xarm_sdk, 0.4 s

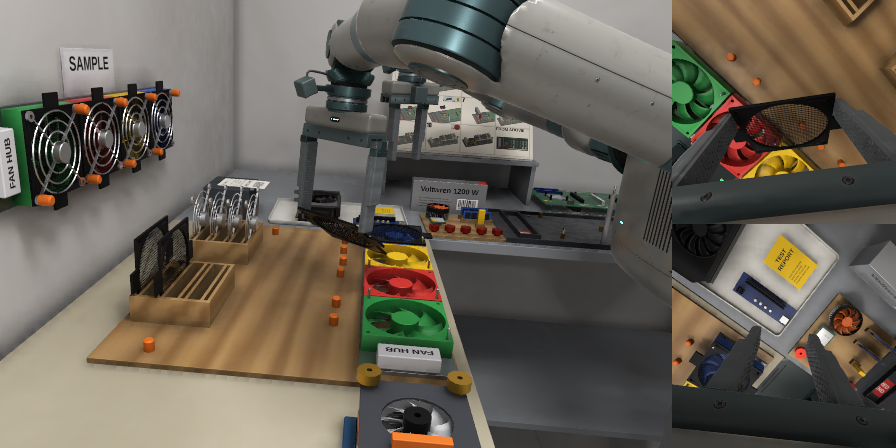R 464 -461 175, 0 0 -100, -87 -50 0, 56. L 598 -36 142, 5 6 -100, 81 -59 1, 119. Base. Camera 555 777 385, 4 -95 -30, -100 -7 6
right.set_servo_cartesian([463.9, -461.0, 175.4, -179.8, 0.2, -60.0])
right.set_gripper_position(373)
left.set_servo_cartesian([597.8, -36.1, 142.0, 179.7, -4.4, 53.7])
left.set_gripper_position(789)
base.move(0.0, 0.0, 0.0)

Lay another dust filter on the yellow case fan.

right.set_servo_cartesian([463.9, -461.1, 175.4, -179.8, 0.1, -60.0])
left.set_servo_cartesian([528.7, -77.4, 111.0, 179.8, 17.3, 74.8])
left.set_gripper_position(723)
base.move(0.0, -0.2, 0.0)
